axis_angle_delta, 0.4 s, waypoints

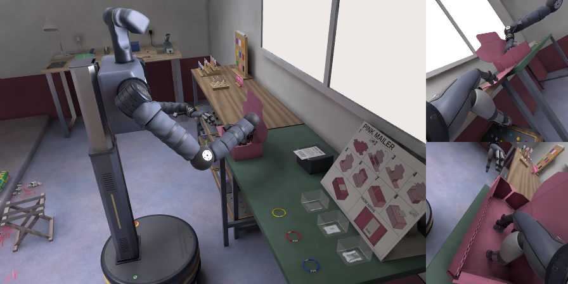R 533 -29 797, 0 0 -100, 8 100 0, 51, tips 15 12 124, 24 78 125, 6 79 125, -10 40 66, -21 39 59. L 424 324 763, 38 -59 -71, -44 56 -70, 91, tips 15 6 125, 24 -100 125, 6 -100 125, -10 -40 66, -22 -39 60. Base. Camera 132 -1385 1601, 16 87 -47, 98 -21 -6

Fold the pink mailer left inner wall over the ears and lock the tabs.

right position: -0.1 -0.2 -1.6; rotation: -0.05 0.99 0.10 0.4; gripper: 4.9; thumb: -0.1 0.4 0.0; index: 0.1 0.3 0.1; middle: 0.0 0.1 0.0; ring: 0.0 0.0 -0.1; little: 0.0 0.0 -0.1
left position: 1.7 -1.7 -5.1; rotation: -0.47 -0.87 -0.16 5.9; gripper: 9.1; thumb: 0.0 0.0 0.0; index: 0.0 0.0 0.0; middle: 0.0 0.0 0.0; ring: 0.0 0.0 0.1; little: 0.0 0.0 0.0
